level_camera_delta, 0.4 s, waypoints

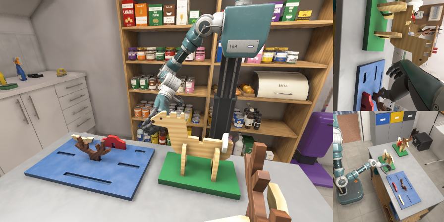R -76 303 513, -73 64 -23, 36 7 -93, 42, tips 15 18 124, 21 75 125, 4 76 126, -13 76 121, -28 78 109. Base. Camera 425, 0 41 91, 100 0 0

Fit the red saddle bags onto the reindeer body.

R392524509499558498501t500500500i500500500m500500500r500500500l500500500
